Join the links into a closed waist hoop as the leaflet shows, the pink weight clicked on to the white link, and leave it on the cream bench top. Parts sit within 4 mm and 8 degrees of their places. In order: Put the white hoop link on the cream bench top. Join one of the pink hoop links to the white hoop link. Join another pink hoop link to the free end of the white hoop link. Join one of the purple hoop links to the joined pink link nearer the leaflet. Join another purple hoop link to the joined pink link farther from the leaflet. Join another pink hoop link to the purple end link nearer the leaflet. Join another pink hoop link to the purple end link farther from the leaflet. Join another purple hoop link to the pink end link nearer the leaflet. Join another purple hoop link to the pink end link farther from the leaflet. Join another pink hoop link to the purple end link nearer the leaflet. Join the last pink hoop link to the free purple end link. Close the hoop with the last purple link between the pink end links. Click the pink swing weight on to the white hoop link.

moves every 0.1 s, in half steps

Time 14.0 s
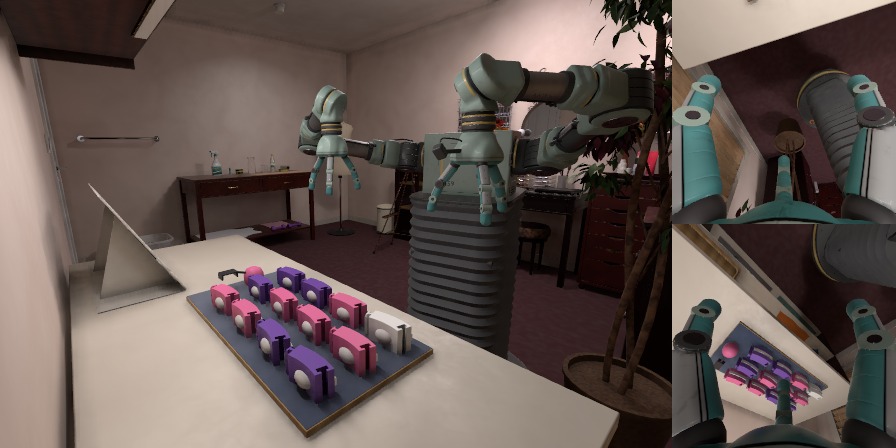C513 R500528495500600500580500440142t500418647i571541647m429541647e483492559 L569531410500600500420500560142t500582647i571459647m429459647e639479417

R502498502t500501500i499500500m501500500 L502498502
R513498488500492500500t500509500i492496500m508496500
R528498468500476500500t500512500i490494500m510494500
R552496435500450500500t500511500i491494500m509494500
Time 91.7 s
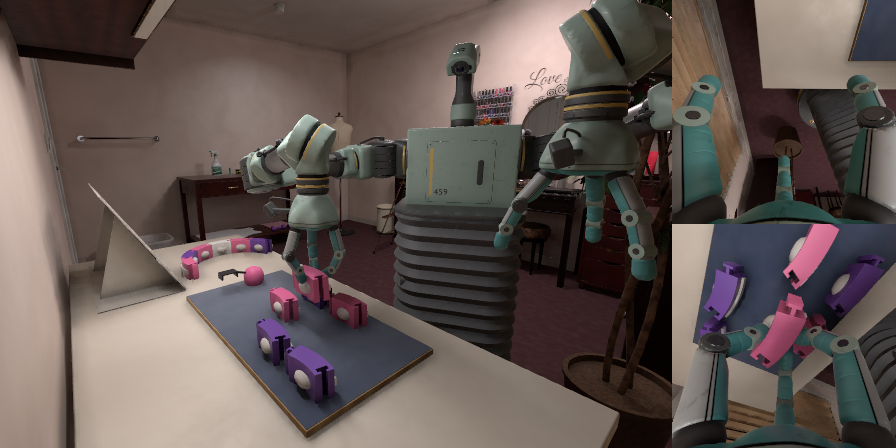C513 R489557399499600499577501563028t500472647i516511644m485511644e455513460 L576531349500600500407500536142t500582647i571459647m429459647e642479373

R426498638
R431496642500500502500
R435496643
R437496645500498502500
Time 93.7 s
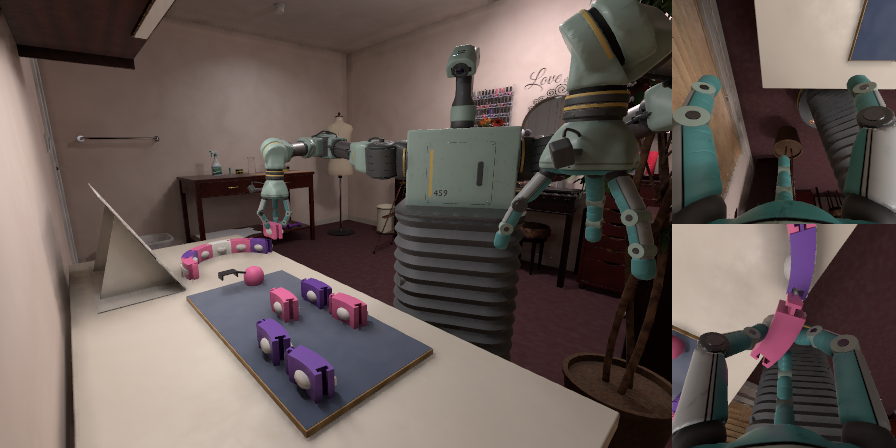C513 R450562523496600496576505565028t500472646i516510644m485511644e496497580 L576531349500600500407500536142t500582647i571459647m429459647e641480373

R501512510
R502500502
hold
hold
hold
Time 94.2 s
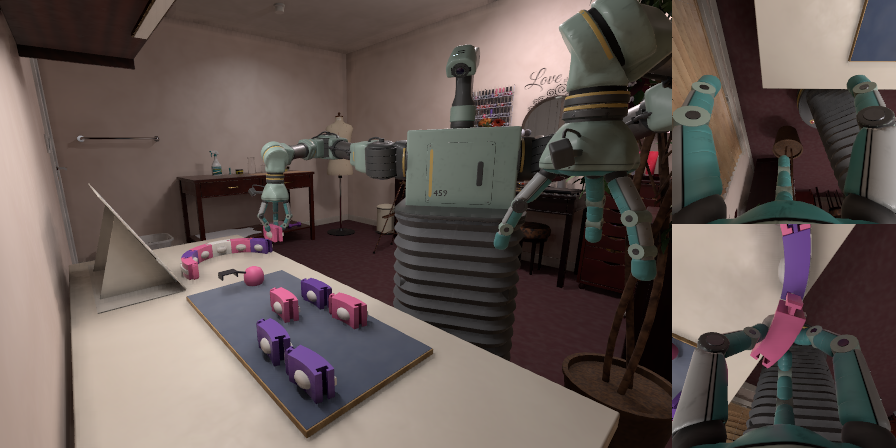C513 R450564524496600497576505565028t500472646i516510644m485511644e497498581 L576531349500600500407500536142t500582647i571459647m429459647e641480373

hold
R504496500
hold
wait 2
R504502500498502500500
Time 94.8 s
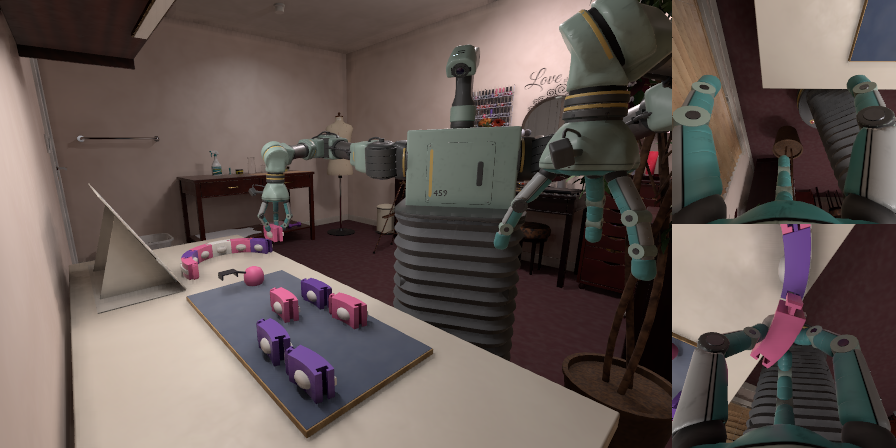C513 R450564524496600497576505565028t500472646i516510644m485511644e497498581 L576531349500600500407500536142t500582647i571459647m429459647e641480373

R504508498498504498500
R504510498
R504508500
R502506500
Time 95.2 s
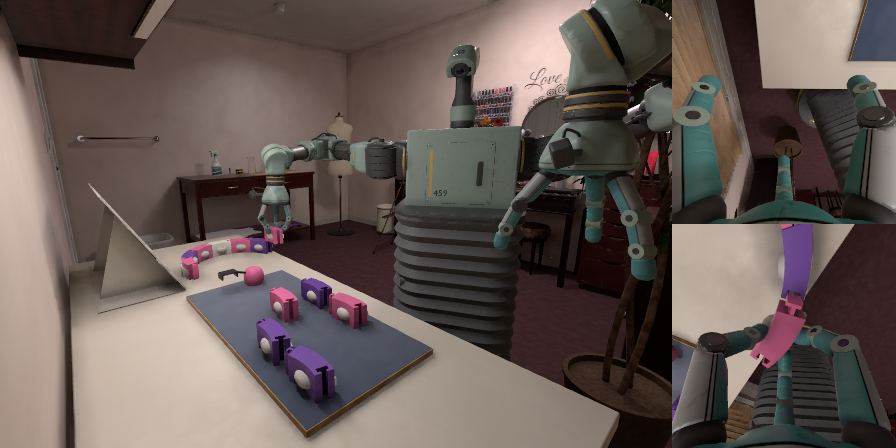C513 R451566524497600496577505563028t500472646i516510644m485511644e496499581 L575531349500600500407500536142t500582647i571459647m429459647e641480373

R502506500
R502510500
R502514502
R502520502
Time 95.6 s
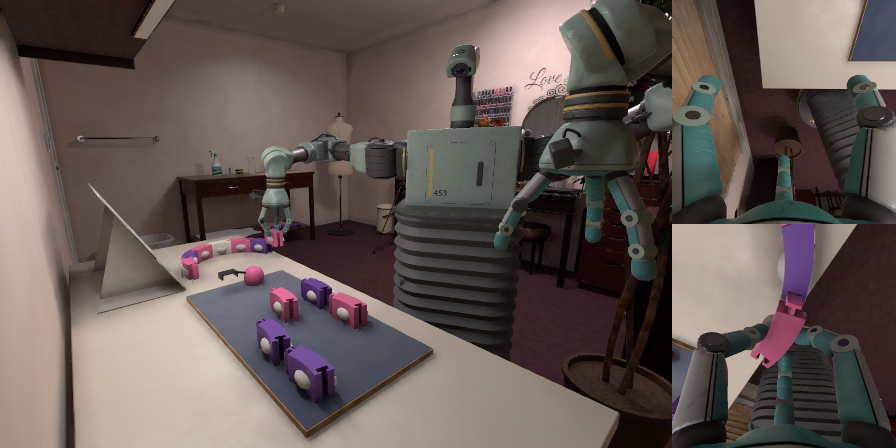C513 R451569524497600496577505563028t500472646i516510644m485511644e496500581 L576531349500600500407500536142t500582647i571459647m429459647e641480373

R502524502e496520500
R502530502
R502534502
R502532502
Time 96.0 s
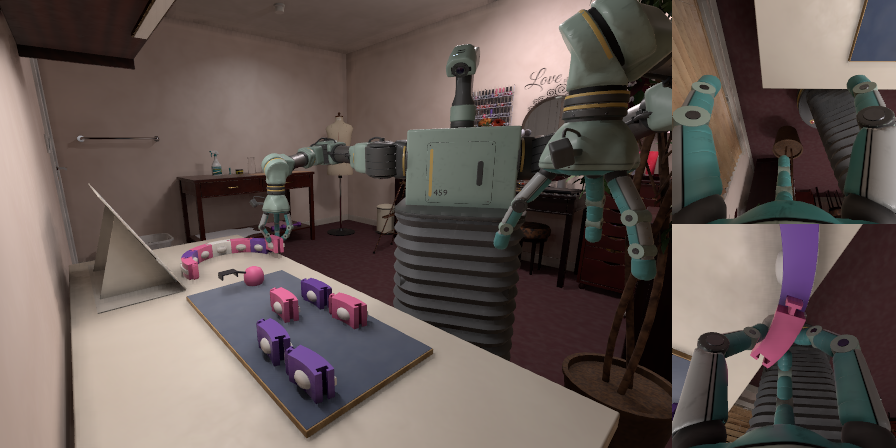C513 R451575524497600496577505563028t500472646i516510644m485511644e496503581 L575531349500600500407500536142t500582647i571459647m429459647e641480373

R502528500
R502518500
R502512502
hold
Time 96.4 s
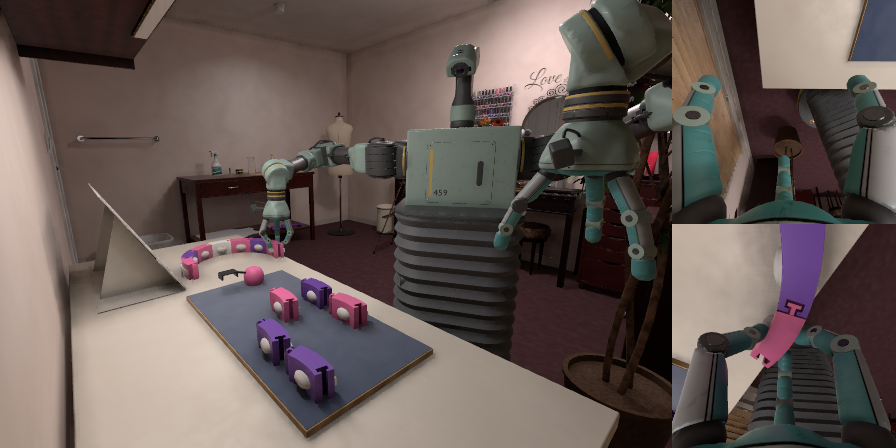C513 R451578524497600496577505563028t500472646i516510644m485511644e495505581 L575531349500600500407500536142t500582647i571459647m429459647e641480373

R502500502
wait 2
Rt500517493i501490498m498490498
Rt500516494i502492499m497491499
Rt500508498i500497500m499497500
Rt500501500i500499500m501500500
R502496502t500498500i501501500m499501500
R502494502t500497500i503501500m497501500
R502490502t500500499i501500500m499499500
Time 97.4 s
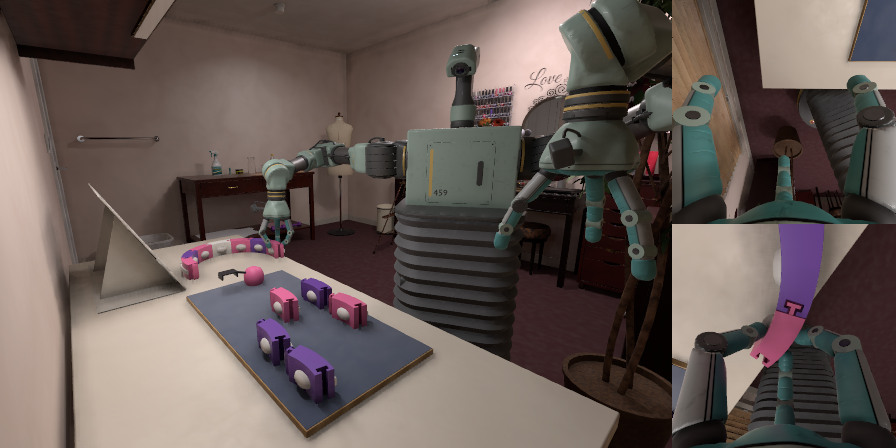C513 R451578524497600496577505563033t500468647i518512644m483512644e495505581 L575531349500600500407500536142t500582647i571459647m429459647e641480373

R502486500t500500499i502500500m498500500
R502474500t500493500i510505501m490505501
R502456500t500488500i514507502m485507502
R504442485500496500500t500490500i514507502m485507502e491478493
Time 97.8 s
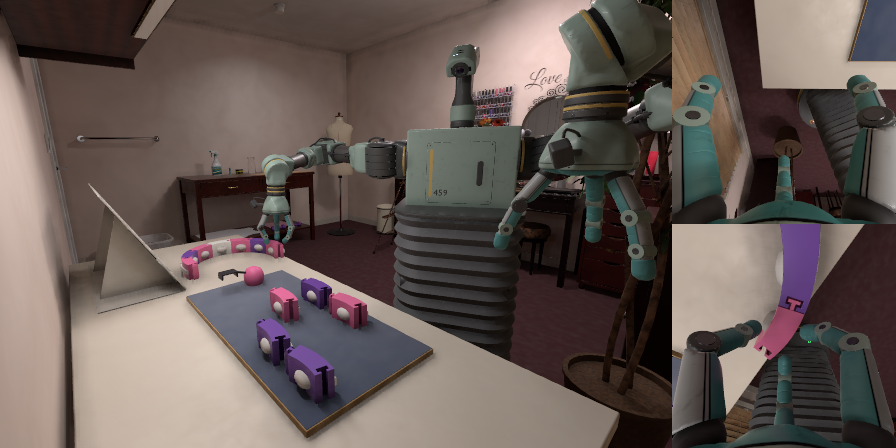C513 R451573524496600496577505563052t500461646i527516645m473517646e495503581 L575531349500600500407500536142t500582647i571459647m429459647e641480373

R507434459500488500500t500497500e471476481
R510442420500476500500i505502501e441480463
R514456385502462498500m497501500e408488441
R517474359502452498500e385496419
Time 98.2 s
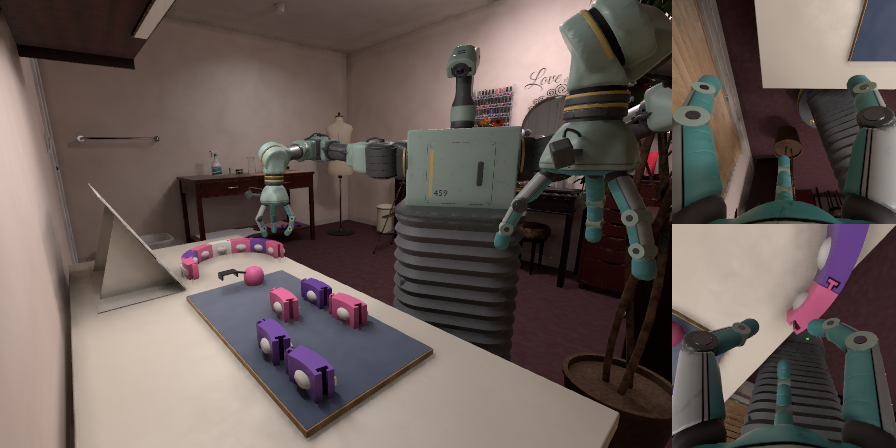C513 R452564509497600496566504575063t500460646i534519647m466520646e487499576 L576531349500600500407500536142t500582647i571459647m429459647e641480373

R519488346502444500500e375508401
R521494344500442500500e377514384
R523496346500438500500e383520369
R523496346500436500500e392526356
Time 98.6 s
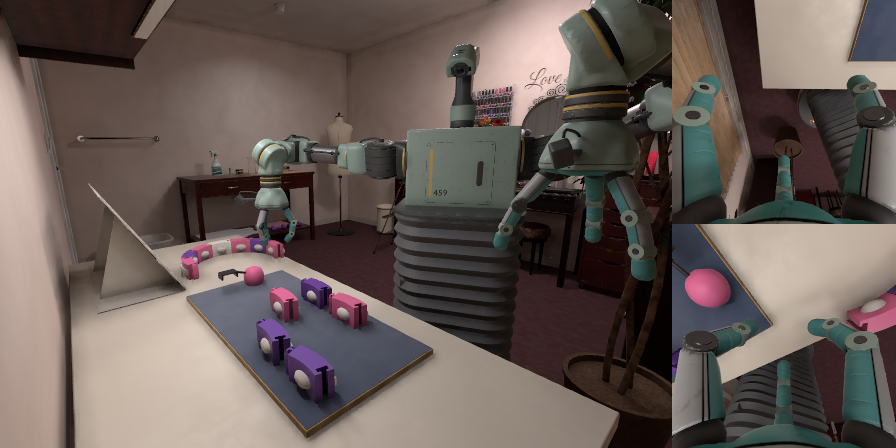C513 R455563481499600497535503594063t500460646i534519647m465520646e466501556 L575531349500600500407500536142t500582647i571459647m429459647e641480373

R525498346500434500500e402536347
R525498346500432500500
R527496345500430500500
R527496345502430500500
